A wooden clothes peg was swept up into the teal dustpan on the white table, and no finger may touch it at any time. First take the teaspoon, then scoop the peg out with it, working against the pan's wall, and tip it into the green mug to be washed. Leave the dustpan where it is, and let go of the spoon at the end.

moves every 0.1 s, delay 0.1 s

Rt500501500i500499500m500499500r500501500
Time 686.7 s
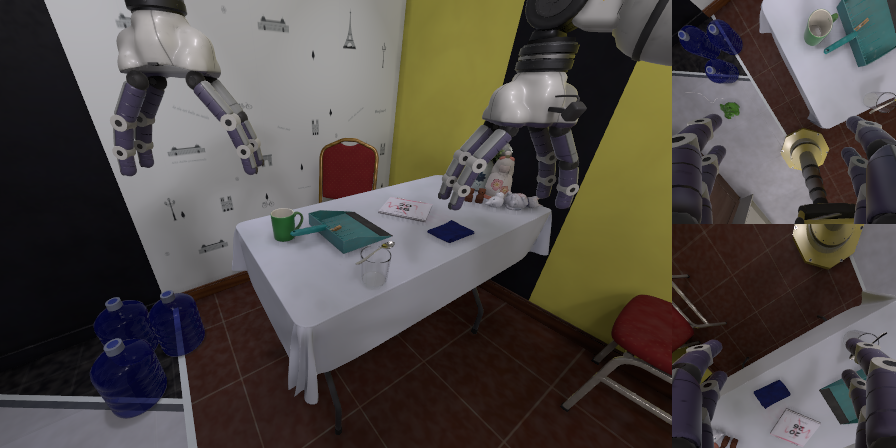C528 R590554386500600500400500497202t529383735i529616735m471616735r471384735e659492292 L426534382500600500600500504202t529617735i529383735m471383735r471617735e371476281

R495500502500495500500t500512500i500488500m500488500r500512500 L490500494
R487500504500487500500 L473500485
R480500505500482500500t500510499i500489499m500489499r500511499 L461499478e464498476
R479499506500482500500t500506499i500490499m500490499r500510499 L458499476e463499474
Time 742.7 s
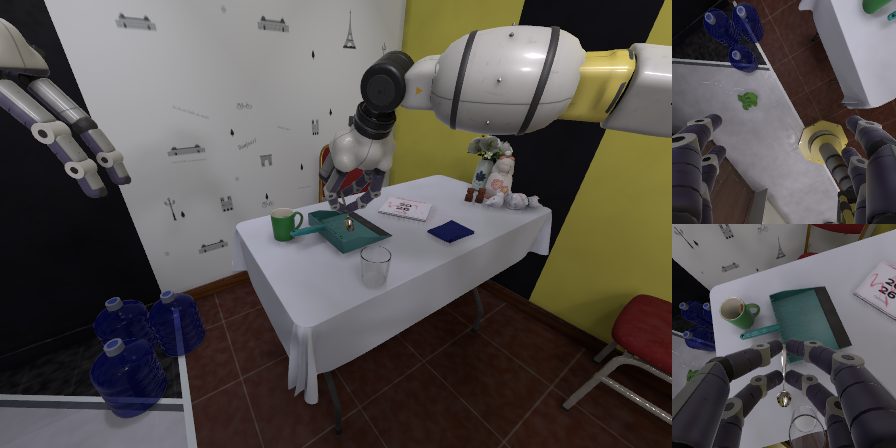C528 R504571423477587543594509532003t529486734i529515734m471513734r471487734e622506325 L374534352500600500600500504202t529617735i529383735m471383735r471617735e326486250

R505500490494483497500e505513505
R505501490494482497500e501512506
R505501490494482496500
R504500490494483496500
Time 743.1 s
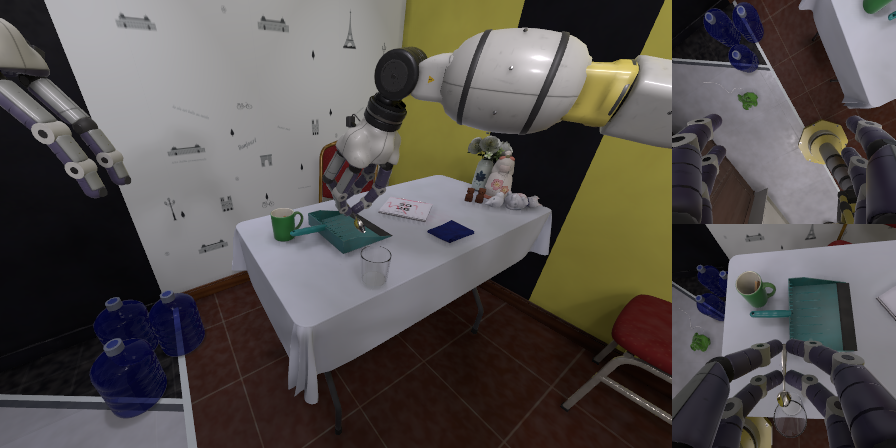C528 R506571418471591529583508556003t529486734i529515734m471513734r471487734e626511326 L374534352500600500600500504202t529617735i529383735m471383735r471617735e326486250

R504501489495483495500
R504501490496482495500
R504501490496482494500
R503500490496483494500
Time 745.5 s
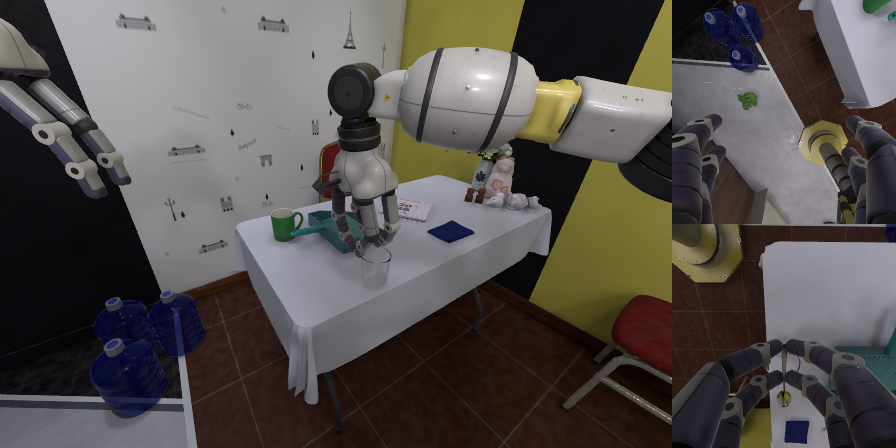C528 R516587387511599508443500582003t530486734i529515734m471513734r471487734e613516332 L374534352500600500600500504202t529617735i529383735m471383735r471617735e326486250

R501509496
R500502499500499500500
hold
hold
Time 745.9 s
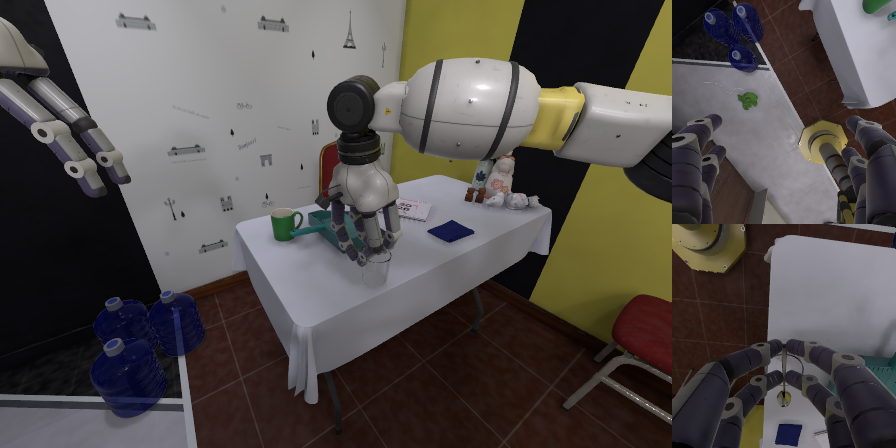C528 R517590386512599510437500578003t530486734i529515734m471513734r471487734e615517332 L374533352500600500600500504202t529617735i529383735m471383735r471617735e326486250

hold
hold
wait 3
R500505499
R500510499
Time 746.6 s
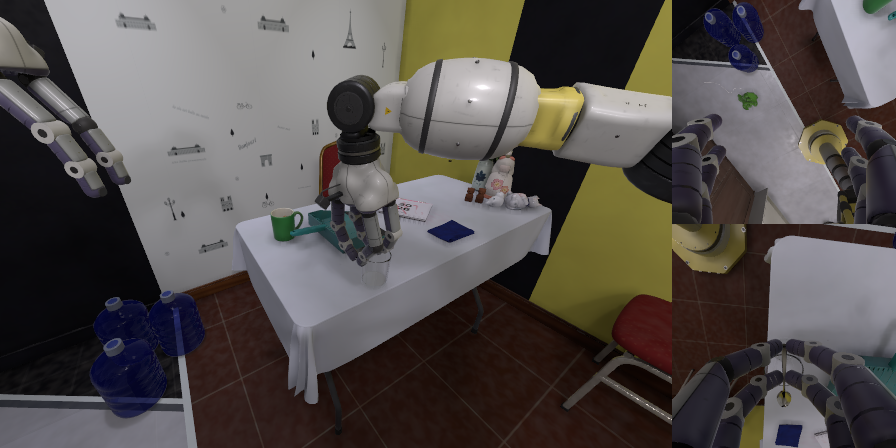C528 R516590386512599510437500578003t530486734i529515734m471513734r471487734e615517332 L374534352500600500600500504202t529617735i529383735m471383735r471617735e326486250

R501510500
R501506500
R500502500
hold
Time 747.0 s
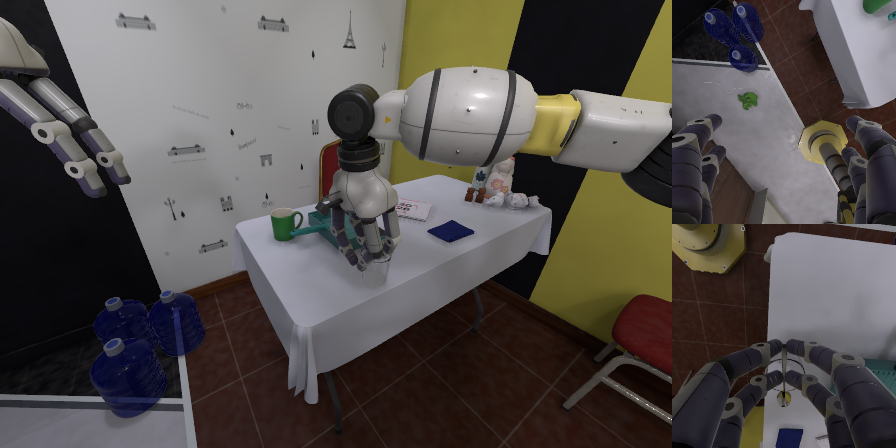C528 R517594385512599510437500578003t530486734i529515734m471513734r471487734e616518333 L374534352500600500600500504202t529617735i529383735m471383735r471617735e326486250

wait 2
Rt500509496i500487495m500488495r500512495
Rt500503499i500495499m500496499r500504499
Rt500499500i500501500m500501500r500499500
Rt500497500i500503500m500503500r500497500
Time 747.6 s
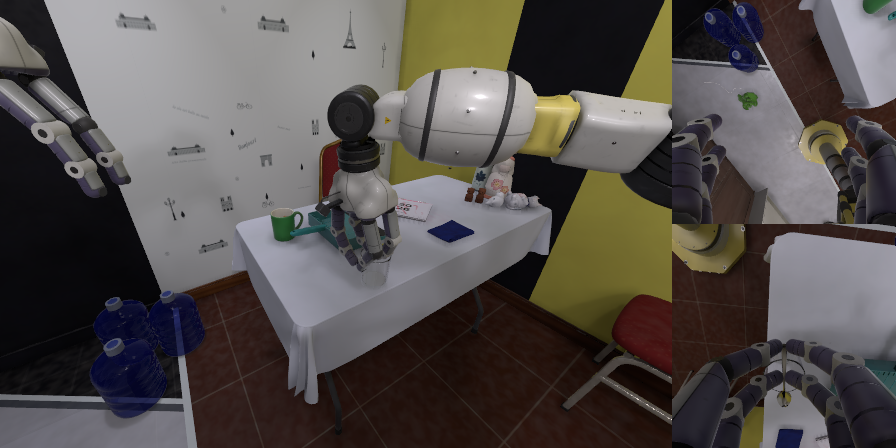C528 R517594385512599510437500578004t530486734i529516735m471513734r471486734e616519333 L374534352500600500600500504202t529617735i529383735m471383735r471617735e326486250

Rt500495499i500505499m500505499r500495499
Rt500490500i500510500m500511500r500489500
Rt500492500i500507500m500509500r500491500
Ri500504500
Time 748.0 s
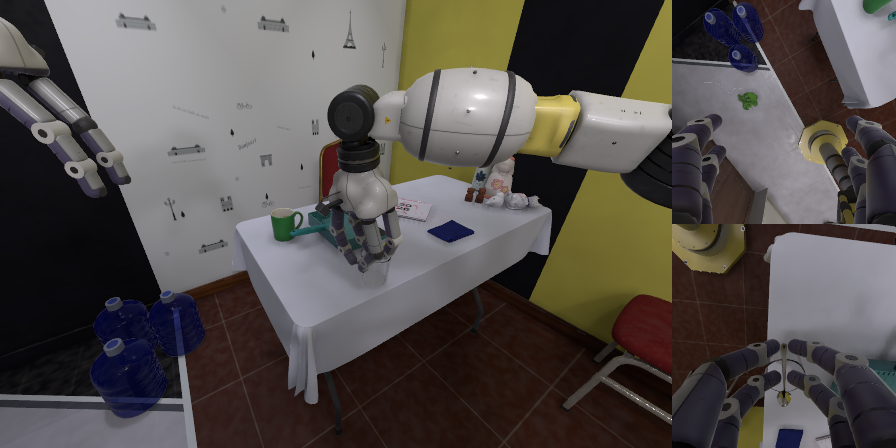C528 R517594385512599510437500578016t530480734i529521734m471519734r471481734e616519333 L374534352500600500600500504202t529617735i529383735m471383735r471617735e326486250

Rr500499500
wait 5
R500496500
R500492500
R500487500
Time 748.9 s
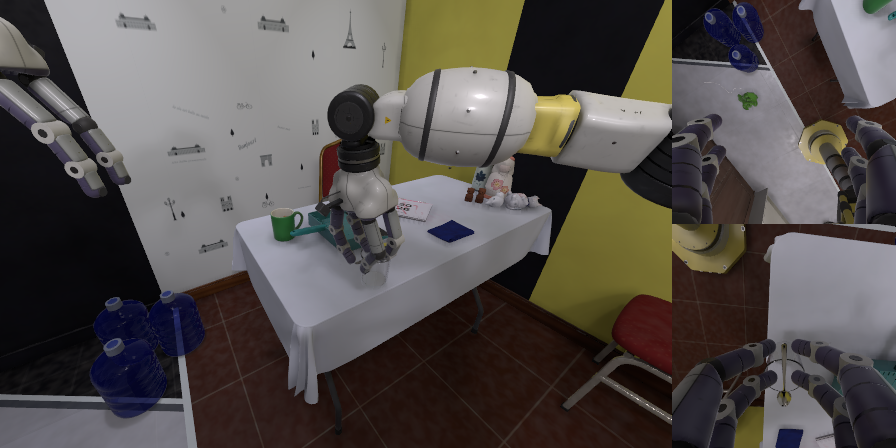C528 R517593385512599510437500578024t530475734i529525734m471525734r471476734e615518333 L374534352500600500600500504202t529617735i529383735m471383735r471617735e326486250

R500482500t500493500i500507500m500507500r500493500
R500474500t500482500i500519500m500519500r500481500
R500467500t500471500i500529500m500529500r500470500
R500462500t500475500i500526500m500526500r500473500e493481493
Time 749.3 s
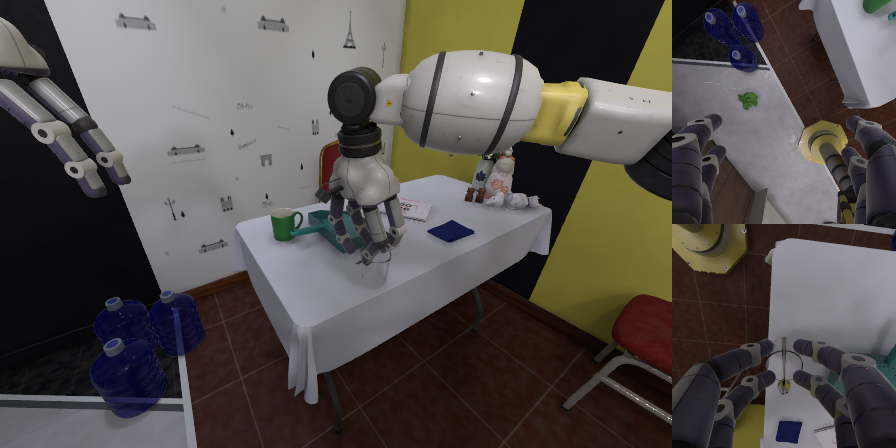C528 R517585385512599510437500578039t530467734i529531734m471531734r471469734e615515332 L374534352500600500600500504202t529617735i529383735m471383735r471617735e326486250

R500459500e491479492
R499457500i500507500m500507500e490480492
R500462500e490484493
R500474500e493489495
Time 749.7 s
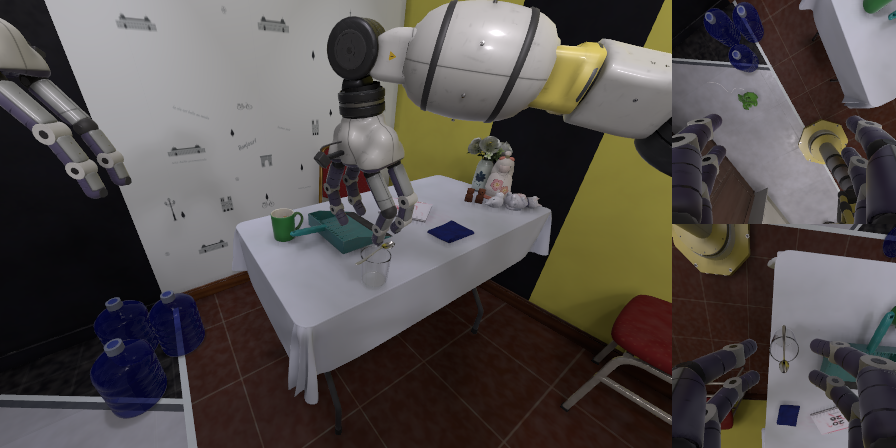C528 R517567386511599509437500578088t530443734i529557734m471557734r471443734e612507329 L374534352500600500600500504202t529617735i529383735m471383735r471617735e326486250

R500485500e495493497
R500494500
hold
hold
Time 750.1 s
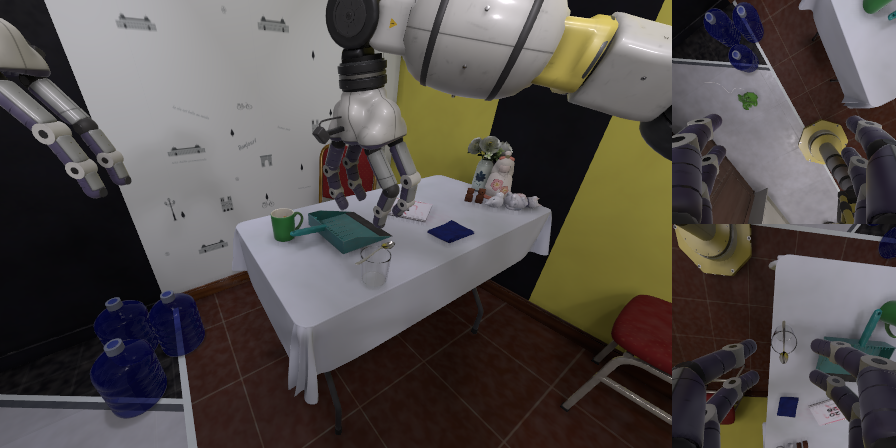C528 R517559385512599509437500578089t530443734i529557734m471557734r471442734e610504327 L374534352500600500600500504202t529617735i529383735m471383735r471617735e326486250

hold
hold
hold
hold
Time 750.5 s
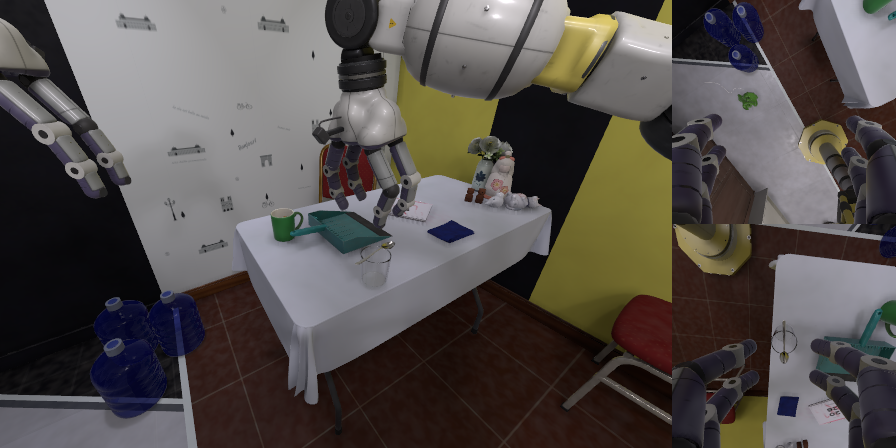C528 R517559385512599510437500578089t530443734i529557734m471557734r471442734e610504327 L374534352500600500600500504202t529617735i529383735m471383735r471617735e326486250

hold
hold
hold
hold
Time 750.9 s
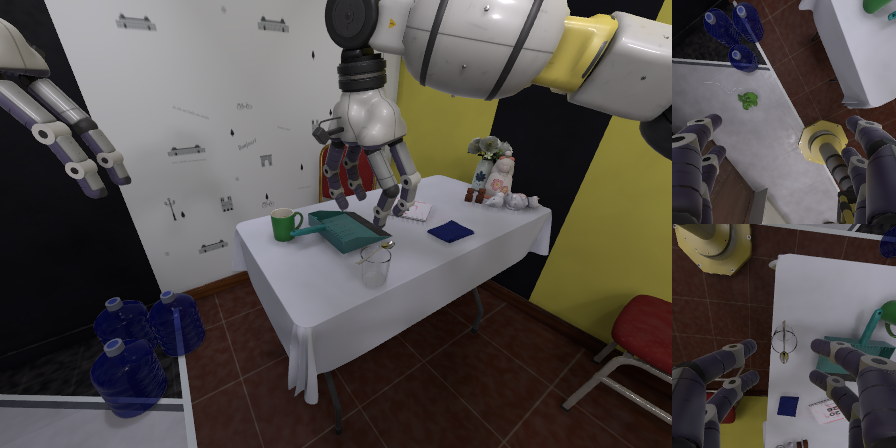C528 R517559385512599510437500578089t530443734i529557734m471557734r471442734e610504327 L374534352500600500600500504202t529617735i529383735m471383735r471617735e326486250

done
